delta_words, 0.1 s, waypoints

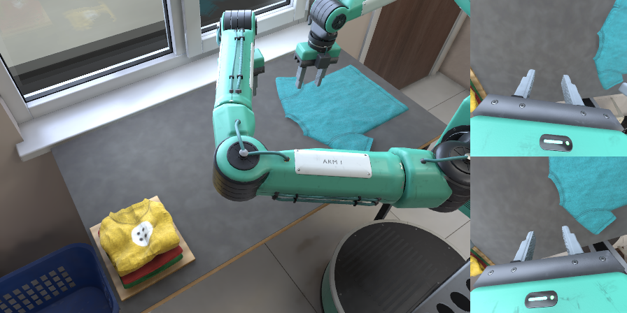R 220 691 855, -8 100 -3, 95 9 30, 50. L 32 687 799, 8 100 3, 95 -8 30, 51. Base. Camera 921, 1 77 64, 100 -2 0

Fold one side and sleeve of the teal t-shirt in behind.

R right 0 tipaway 0 L left 1 tipaway 0 B491437468
